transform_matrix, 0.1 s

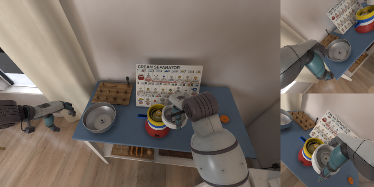R 493 -387 219, -1 -1 -100, 100 5 -1, 119, tips 21 -16 151, 30 129 154, 6 127 154. L 520 169 220, 0 0 -100, -87 50 0, 76, tips 21 -9 153, 34 -106 154, 9 -106 154. Base. Camera 147 -222 810, 65 -1 -76, -8 -99 -6
right matrix: -0.054 0.999 -0.007 0.493 0.999 0.054 -0.007 -0.387 -0.007 -0.008 -1.000 0.219; gripper: 0.119; thumb: 0.021 -0.016 0.151; index: 0.030 0.129 0.154; middle: 0.006 0.127 0.154
left matrix: -0.496 -0.868 0.002 0.520 -0.868 0.496 0.003 0.169 -0.003 0.000 -1.000 0.220; gripper: 0.076; thumb: 0.021 -0.009 0.153; index: 0.034 -0.106 0.154; middle: 0.009 -0.106 0.154
base: 0.000 0.000 0.000

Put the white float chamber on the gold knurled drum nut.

right matrix: -0.176 0.984 -0.005 0.527 0.984 0.176 0.004 -0.345 0.005 -0.004 -1.000 0.226; gripper: 0.109; thumb: 0.021 0.016 0.157; index: 0.029 0.110 0.158; middle: 0.007 0.112 0.155
left matrix: -0.497 -0.868 0.003 0.520 -0.868 0.497 0.002 0.169 -0.003 -0.001 -1.000 0.220; gripper: 0.077
